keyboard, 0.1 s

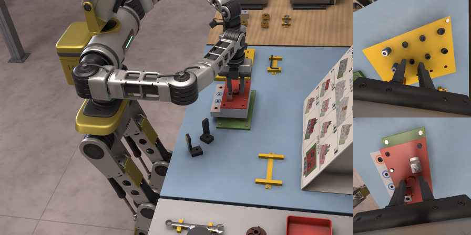R 86 1043 1341, 0 100 0, 98 0 -22, 31. L 100 1087 1621, 0 100 1, 71 0 70, 28. Base. Camera 2017, -8 65 76, 99 12 0

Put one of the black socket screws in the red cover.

R> a3 r13 s4 e1 L> f4
